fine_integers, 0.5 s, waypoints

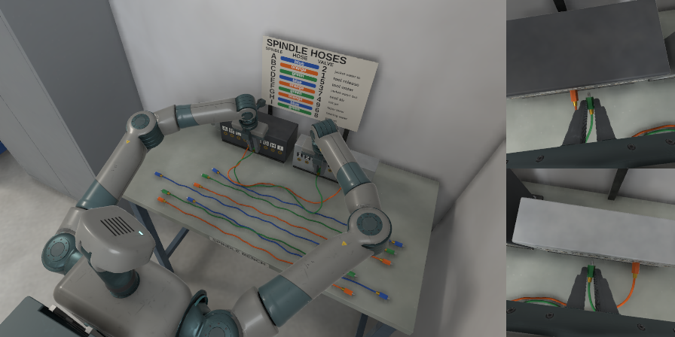R 751 -275 75, 26 -1 -97, -4 -100 0, 14. L 760 -1 73, 25 -1 -97, -3 -100 0, 14. Base. Camera -85 -398 1006, 60 29 -75, 43 -90 0
75053,-27540,7540,31119,-599,4066,1427,76015,-105,7258,31085,-413,3973,1439,0,0,0

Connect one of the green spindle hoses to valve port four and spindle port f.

75048,-27578,6494,31156,-591,4108,26,76012,-145,6242,31095,-552,4073,49,10,1,1
